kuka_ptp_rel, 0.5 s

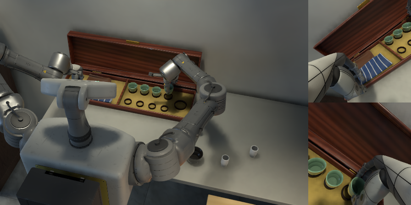R joints 75 36 -79 59 -120 50 -129, 800 -120 79, 0 0 -100, 100 0 0, 40, tips 14 21 134, 26 77 136, 6 77 135, -11 46 60. L joints 97 74 -123 124 42 -44 96, 611 286 162, -9 0 -100, -100 -1 9, 9, tips 17 -38 135, 24 -63 135, 6 -63 136, -11 -64 132. Torso joints 743. Base. Camera -555 -356 1382, 68 16 -72, 24 -97 2

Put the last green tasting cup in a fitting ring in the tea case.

R: PTP_REL {A1 -0.78, A2 -1.08, A3 -0.26, A4 -1.61, A5 -0.45, A6 -1.11, A7 -0.15}
R: GRIP(25.0)
R: SET_thumb({thumb_x -1.0, thumb_y 0.0, thumb_z 0.0})
L: PTP_REL {A1 -0.03, A2 0.00, A3 -0.01, A4 -0.07, A5 0.01, A6 0.07, A7 -0.03}
L: GRIP(8.8)
